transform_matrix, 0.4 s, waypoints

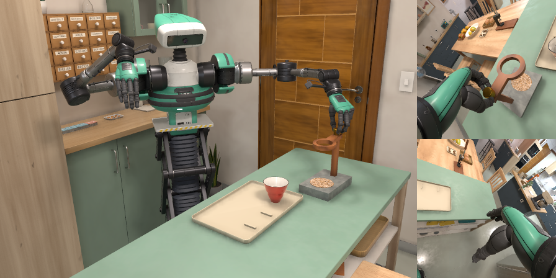R 464 -245 397, 0 0 -100, 100 0 0, 96, tips 15 -12 123, 21 106 124, 4 106 125, -13 107 122, -28 104 102. L 522 525 230, -1 1 -100, -100 -3 1, 22, tips 16 -28 124, 23 -66 125, 5 -65 125, -10 -40 61, -21 -40 55. Base. Camera 1775 -295 674, -92 22 -31, 24 97 -3
right matrix: 0.000 1.000 0.002 0.464 1.000 0.000 -0.002 -0.245 -0.002 0.002 -1.000 0.397; gripper: 0.096; thumb: 0.015 -0.012 0.123; index: 0.021 0.106 0.124; middle: 0.004 0.106 0.125; ring: -0.013 0.107 0.122; little: -0.028 0.104 0.102
left matrix: 0.033 -0.999 -0.009 0.522 -0.999 -0.033 0.007 0.525 -0.007 0.009 -1.000 0.230; gripper: 0.022; thumb: 0.016 -0.028 0.124; index: 0.023 -0.066 0.125; middle: 0.005 -0.065 0.125; ring: -0.010 -0.040 0.061; little: -0.021 -0.040 0.055
base: 0.000 0.000 0.000

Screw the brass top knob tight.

right matrix: 0.001 1.000 0.002 0.464 1.000 -0.001 -0.002 -0.245 -0.002 0.002 -1.000 0.396
left matrix: -0.678 -0.735 0.004 0.524 -0.735 0.678 0.005 0.525 -0.006 0.000 -1.000 0.232; gripper: 0.007; thumb: 0.015 -0.047 0.119; index: 0.022 -0.057 0.123; middle: 0.006 -0.058 0.122; ring: -0.010 -0.041 0.058; little: -0.021 -0.040 0.052
